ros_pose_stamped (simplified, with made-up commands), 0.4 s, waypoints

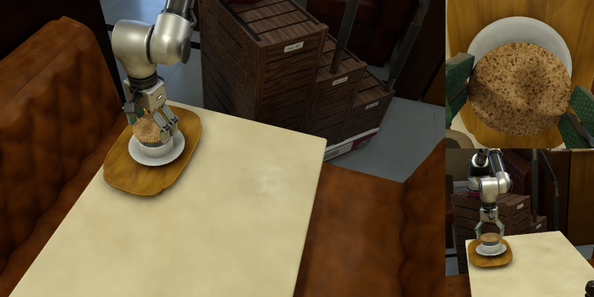R 785 415 94, 0 -1 -100, 50 -87 1, 98. Camera 908 1075 764, -28 -59 -76, -90 43 0
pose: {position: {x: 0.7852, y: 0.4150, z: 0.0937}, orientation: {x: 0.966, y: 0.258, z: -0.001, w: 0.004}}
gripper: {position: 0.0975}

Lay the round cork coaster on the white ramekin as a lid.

pose: {position: {x: 0.7836, y: 0.4159, z: 0.0937}, orientation: {x: 0.966, y: 0.258, z: 0.000, w: 0.004}}
gripper: {position: 0.0919}
